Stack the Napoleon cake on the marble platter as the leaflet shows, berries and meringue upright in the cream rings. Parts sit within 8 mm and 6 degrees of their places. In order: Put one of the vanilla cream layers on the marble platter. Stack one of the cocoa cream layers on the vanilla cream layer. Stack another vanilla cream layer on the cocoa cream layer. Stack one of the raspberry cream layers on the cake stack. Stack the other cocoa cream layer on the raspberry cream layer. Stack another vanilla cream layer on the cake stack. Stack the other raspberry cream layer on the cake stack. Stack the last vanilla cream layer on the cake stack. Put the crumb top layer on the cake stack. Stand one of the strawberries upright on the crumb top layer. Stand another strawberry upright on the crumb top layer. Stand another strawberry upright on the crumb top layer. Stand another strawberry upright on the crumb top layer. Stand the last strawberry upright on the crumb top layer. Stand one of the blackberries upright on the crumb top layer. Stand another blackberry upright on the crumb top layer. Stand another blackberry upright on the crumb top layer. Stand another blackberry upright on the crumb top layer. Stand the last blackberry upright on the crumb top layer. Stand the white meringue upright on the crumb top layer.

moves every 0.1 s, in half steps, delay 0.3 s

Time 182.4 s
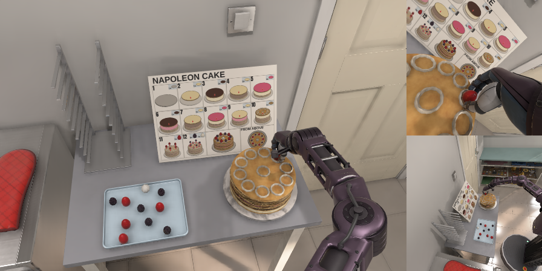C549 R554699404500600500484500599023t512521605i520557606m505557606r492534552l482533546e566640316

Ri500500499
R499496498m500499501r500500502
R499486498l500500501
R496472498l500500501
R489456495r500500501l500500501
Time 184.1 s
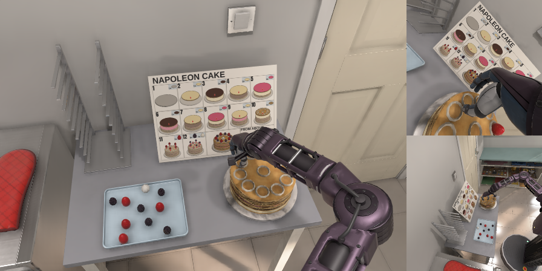C549 R518690392500600501469499595035t512515604i519563605m505563605r492534555l482532550e563627317

R393534463500480500500e452514532
R396540463500478500500e447518533
R399542464500478500500
R399544464500478500500
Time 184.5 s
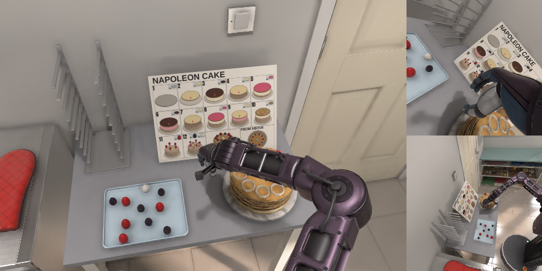C549 R496693385500600501458500591035t512515604i519563605m505563605r492534555l482532550e554626323

R402544465500480500500
R418548471500482500500
R437550477501486502500e455536518
R462544487
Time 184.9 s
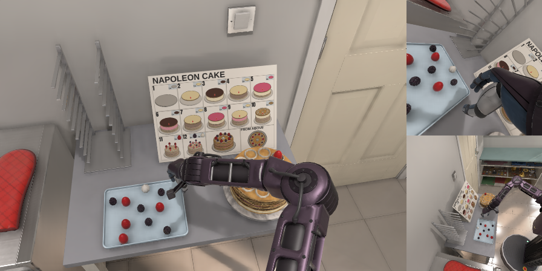C549 R473703377501600500443500582035t512515604i519563605m505563605r492534555l482532550e539632331

R484534494
R496518498500500500500
hold
hold
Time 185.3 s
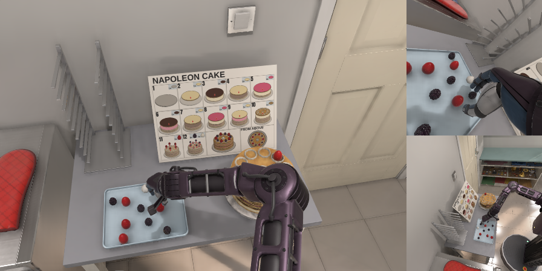C549 R462712374500600501437500578035t512515604i519563605m505563605r492534555l482532550e533638334

R499508496
R499518496
R501530497
R499536498
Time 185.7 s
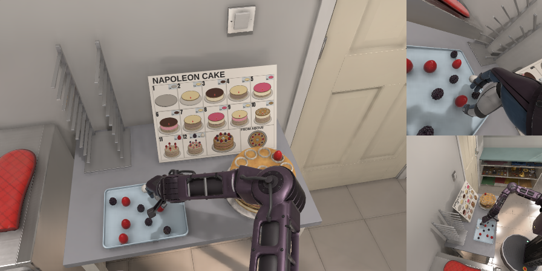C549 R461715373500600500437500578035t512515604i519563605m505563605r492534555l482532550e532640334

R499534498500500500500
R498526497
R499512498
hold
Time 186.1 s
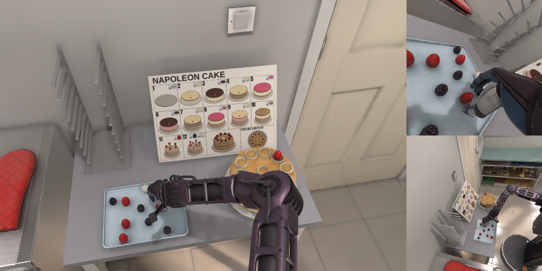C549 R462721373500600500437500577035t512515604i519563605m505563605r492534555l482532550e532644334

hold
Rt500505500i500496500m500495500
hold
Rt500505500m500495500
Rt500504500i500496500m500495500
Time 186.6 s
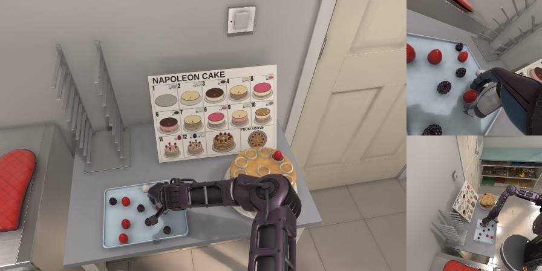C549 R462724373500600500437500578035t512516604i519563605m505563605r492534555l482532550e532647334

Rt500504500m500495500
Rt500501500i500497500m500494499
Rt500499500m500500499
Rt500505499i500499500m500498499r500500499
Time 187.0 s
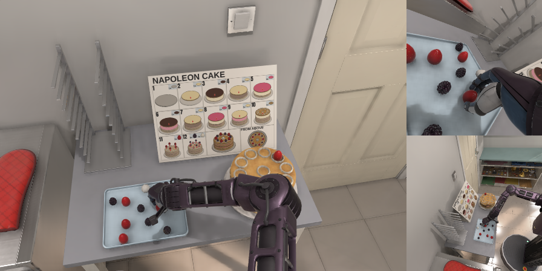C549 R462724373500600500437500578023t513521604i519558605m505557606r492534555l482532550e532647334

R499498498t500507499r500500498l500501499
R499486498r500500497l500500498
R499470498m500497499l500500498
R503446498t500504499i500498499r500500498l500501498e508454497
